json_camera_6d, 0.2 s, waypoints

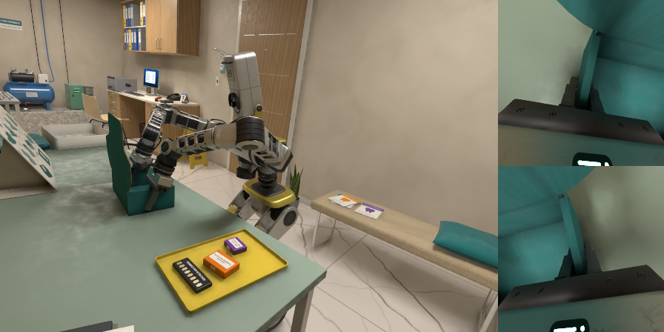R -473 60 1101, -41 91 6, -58 -31 76, 18. L -344 132 928, -42 90 6, -57 -32 76, 17. Base. Camera 476, 10 -94 -31
{"right": {"position": [-0.473, 0.060, 1.101], "rotation": [-0.706, -0.279, -0.651, -0.576, -0.308, 0.757], "gripper": 0.018}, "left": {"position": [-0.344, 0.132, 0.928], "rotation": [-0.704, -0.289, -0.649, -0.570, -0.315, 0.759], "gripper": 0.017}, "base": [0.000, 0.000, 0.000]}

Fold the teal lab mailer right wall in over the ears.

{"right": {"position": [-0.473, 0.062, 1.104], "rotation": [-0.706, -0.280, -0.651, -0.576, -0.308, 0.757], "gripper": 0.018}, "left": {"position": [-0.344, 0.132, 0.928], "rotation": [-0.708, -0.294, -0.642, -0.565, -0.311, 0.764], "gripper": 0.017}, "base": [0.000, 0.000, 0.000]}
